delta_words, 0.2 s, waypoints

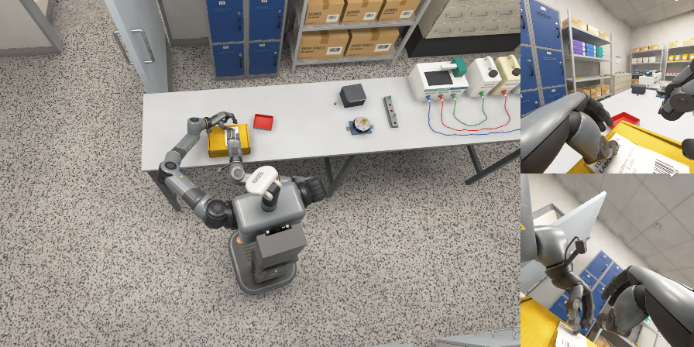R -97 1565 844, -5 50 87, -7 -87 50, 24, tips 16 27 123, 25 67 124, 6 67 125, -13 40 66. L -99 1627 946, 69 71 -10, -44 32 -84, 26, tips 17 -26 123, 25 -68 124, 6 -68 124, -13 -40 67. Base. Camera 2639, 3 93 38, 100 -3 0

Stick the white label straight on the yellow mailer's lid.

R left 1 down 1 away 2 tipaway 0 open 1t500500500i500500500m500500500r500500500 L left 2 down 12 tipaway 0 open 16t491515500i500500500m500500500r500500500 B500500500
